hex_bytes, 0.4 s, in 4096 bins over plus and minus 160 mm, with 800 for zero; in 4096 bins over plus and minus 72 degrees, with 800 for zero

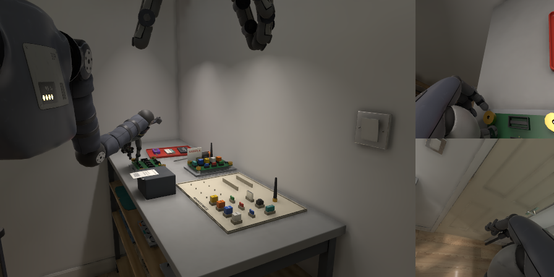R -8 -39 304, 0 100 0, 100 0 6, 96, tips 15 -12 123, 21 106 124, 4 106 125, -13 107 122, -28 104 102. L -345 366 1262, 0 100 1, 85 0 -53, 15, tips 15 -26 124, 15 -68 125, 6 -43 74, -10 -40 66, -21 -39 59. Base. Camera 414, 0 21 98, 100 0 0

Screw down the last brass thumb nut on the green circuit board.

8008008008008008000008008008008008008008008008008008008008008008007FD7FF81D7F67FB7B8DB07FE7E580080181E800800800800800800800800800800800800800
